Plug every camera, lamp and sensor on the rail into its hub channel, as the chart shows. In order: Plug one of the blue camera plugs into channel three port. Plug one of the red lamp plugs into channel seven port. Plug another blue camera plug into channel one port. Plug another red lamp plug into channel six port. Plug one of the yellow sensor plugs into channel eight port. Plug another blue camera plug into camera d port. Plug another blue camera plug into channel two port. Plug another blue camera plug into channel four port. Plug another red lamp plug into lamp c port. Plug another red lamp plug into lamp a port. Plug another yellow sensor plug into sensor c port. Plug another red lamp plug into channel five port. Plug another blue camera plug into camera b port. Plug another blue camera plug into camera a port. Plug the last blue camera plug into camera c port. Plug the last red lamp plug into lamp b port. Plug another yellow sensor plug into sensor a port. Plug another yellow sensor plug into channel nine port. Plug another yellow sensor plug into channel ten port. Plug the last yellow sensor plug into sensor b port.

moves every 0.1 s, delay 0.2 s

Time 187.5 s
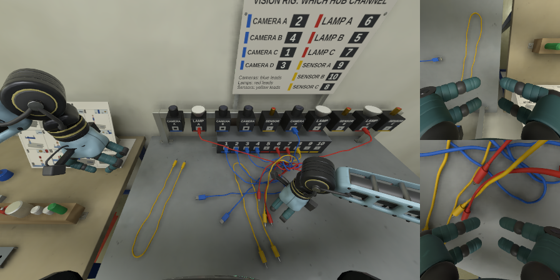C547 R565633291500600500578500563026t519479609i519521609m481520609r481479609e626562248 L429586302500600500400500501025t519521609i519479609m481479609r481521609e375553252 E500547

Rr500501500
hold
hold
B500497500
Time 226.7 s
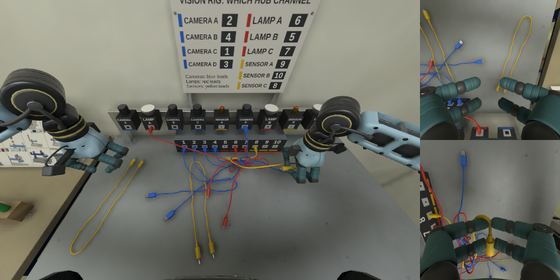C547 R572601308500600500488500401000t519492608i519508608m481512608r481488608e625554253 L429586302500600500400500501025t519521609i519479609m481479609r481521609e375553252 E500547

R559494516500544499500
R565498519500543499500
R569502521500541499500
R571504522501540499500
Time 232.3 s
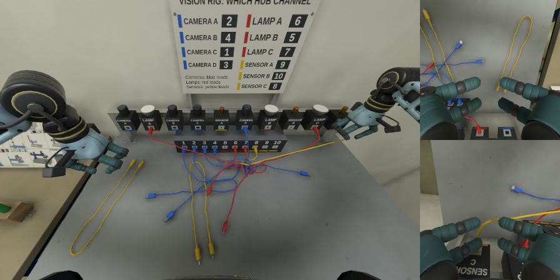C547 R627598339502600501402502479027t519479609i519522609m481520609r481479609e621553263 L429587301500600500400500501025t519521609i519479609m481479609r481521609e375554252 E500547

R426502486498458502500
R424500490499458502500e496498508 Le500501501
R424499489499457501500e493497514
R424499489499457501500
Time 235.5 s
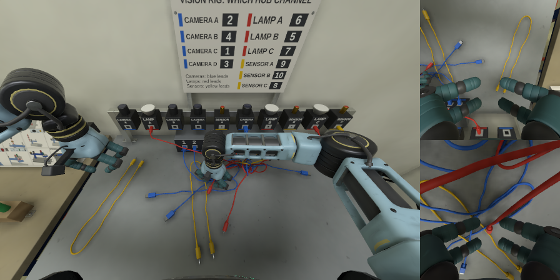C547 R504633314500600500587500452025t519479609i519521609m481520609r481479609e578567297 L429586301500600500400500501025t519521609i519479609m481479609r481521609e376554252 E500547

hold
R501499499503501499500
R501499498507501497500
R501499498512502494500
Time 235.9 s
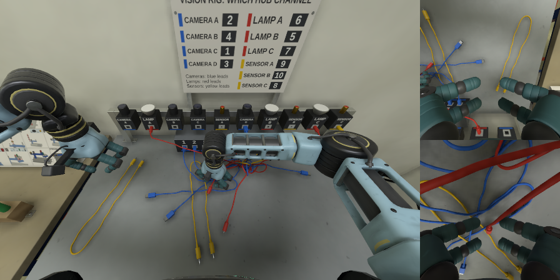C547 R504633315500600501587500451025t519479609i519521609m481520609r481479609e578567297 L429586301500600500400500501025t519521609i519479609m481479609r481521609e376554252 E500547

R501500498515504491500
R500500498517504489500
R500500497518504489500
R500500497518504489500e474493505
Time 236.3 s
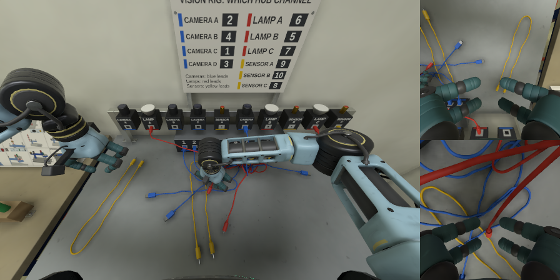C547 R504633315511598517585500448025t519479609i519521609m481520609r481479609e574566298 L429586301500600500400500501025t519521609i519479609m481479609r481521609e376554252 E500547

R501499498518505489500
R501500498518504488500
R500502498517504488500
R500510498514503490500
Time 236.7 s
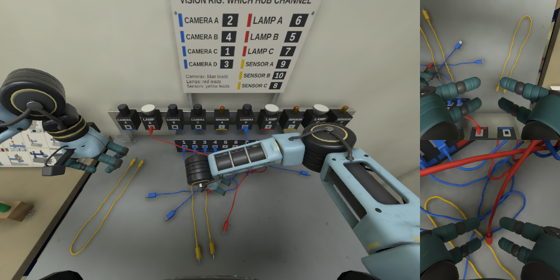C547 R505633314525589537582500443025t519479609i519521609m481520609r481479609e564564300 L429586302500600500400500501025t519521609i519479609m481479609r481521609e376554252 E500547

R500517499510502493500
R501518499
R501514499
R502508499
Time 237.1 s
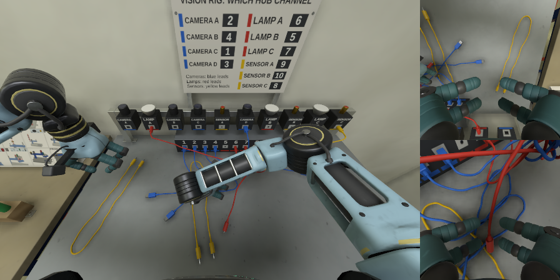C547 R505638315535581547581500441025t519479609i519521609m481520609r481479609e556566300 L429586302500600500400500501025t519521609i519479609m481479609r481521609e376554252 E500547

hold
hold
hold
Rt500505500i500495500m500495500r500505500
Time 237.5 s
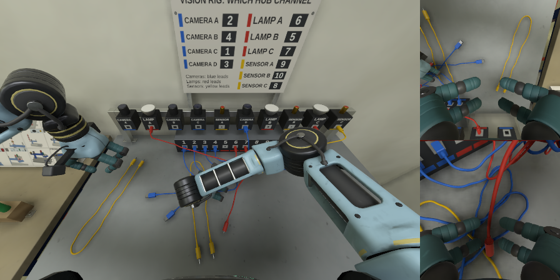C547 R505640315535581548581500441025t519479609i519521609m481520609r481479609e556567299 L429586302500600500400500501025t519521609i519479609m481479609r481521609e376554252 E500547

hold
Ri500495500
Rt500505500i500495500m500495500r500505500
Ri500495500m500495500r500504500
Rt500505500i500495500m500495500r500504500
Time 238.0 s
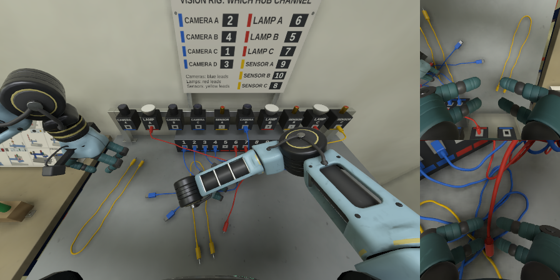C547 R505640315535581548581500441014t519485609i519515609m481515609r481484609e556567299 L429586302500600500400500501025t519521609i519479609m481479609r481521609e376554252 E500547

Rt500505500i500495500m500500501r500500501
Rt500505500i500495500m500501500r500499500
Rt500505500i500495500
Rt500505500i500495500
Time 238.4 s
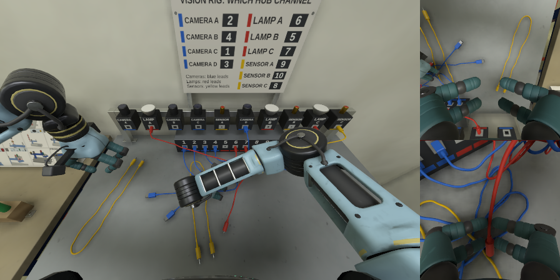C547 R505640315535581548581500441002t519491609i519509609m481514610r481485610e556567299 L429586302500600500400500501025t519521609i519479609m481479609r481521609e376554252 E500547

Rt500502498i500496497m500496497r500504497
Rt500507493i500488490m500487492r500512492
Rt500512488i500482483m500482485r500518486
Rt500513488i500481482m500481484r500519485
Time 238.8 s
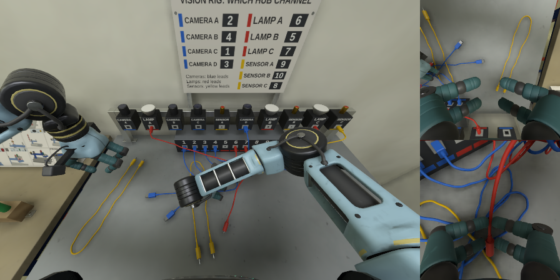C547 R505640315535581548581500441001t519491610i519509610m481512608r481487608e556567299 L429586302500600500400500501025t519521609i519479609m481479609r481521609e376554252 E500547

hold
R500496499i500482484
R501492499m500483485
R501486499
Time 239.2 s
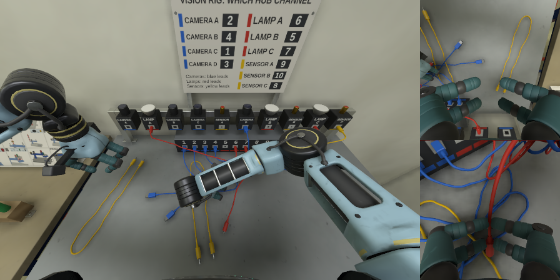C547 R505640315535581548581500441000t519492608i519508608m481511608r481488608e556567299 L429586302500600500400500501025t519521609i519479609m481479609r481521609e376554252 E500547

R501481499
R501480499
R501483499
R501489499
